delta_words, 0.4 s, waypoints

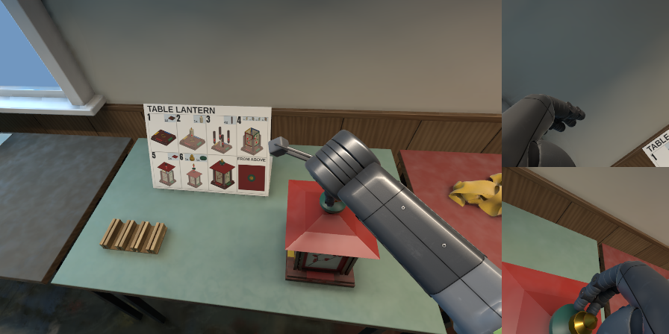R 143 456 320, 1 100 -1, 53 1 85, 27, tips 14 26 124, 24 67 125, 5 69 125, -10 43 56, -22 42 51. L -447 164 393, 11 87 49, -19 50 -85, 96, tips 15 12 123, 21 -106 124, 4 -106 125, -13 -107 122, -28 -104 102. Base. Camera 750, -5 75 66, 100 6 0

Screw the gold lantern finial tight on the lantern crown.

R right 2 up 1 near 1 ccw 39 tipleft 1 open 1t500499500i500502500m501500500r500498508l501498507 L right 0 tipaway 0 B500500500
